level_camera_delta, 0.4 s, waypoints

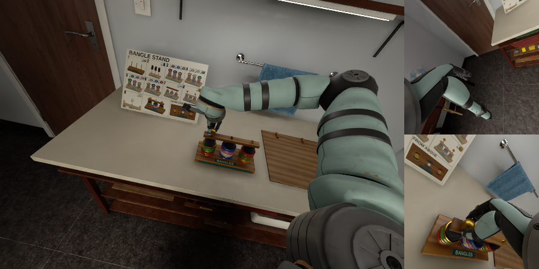R 93 384 460, 0 100 0, 50 0 87, 19, tips 12 22 104, 18 54 105, 4 55 105. L -455 217 -145, 0 100 0, 59 0 -81, 81, tips 13 10 103, 18 -89 104, 3 -90 105. Base. Head -37 31. Camera 522, 9 66 74, 99 -14 0

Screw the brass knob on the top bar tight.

R501501500500603499485t502517495i499489496m500495498 L500500500 B500500500 E500500
